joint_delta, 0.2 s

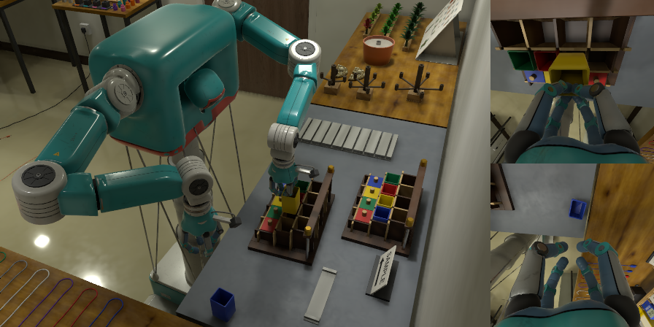R joints 33 86 -43 128 -98 83 -3, 324 -384 230, -1 -2 -100, -59 -81 2, 22, tips 0 -18 123, 18 0 123, 0 18 123, -18 0 123. L joints 82 5 -88 73 -96 80 45, 384 -51 149, -4 10 -99, 78 -62 -10, 1, tips 0 6 121, 7 0 122, 0 -8 122, -7 0 122. Torso joints 531. Base. Camera 784 -948 1045, -39 67 -62, 88 47 -5

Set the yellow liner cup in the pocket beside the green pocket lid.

R500500500500500500500499t500500500i500500500m500500500r500500500 L495497496490497495493499t501475479i463500461m501537461r535500464 B500500500
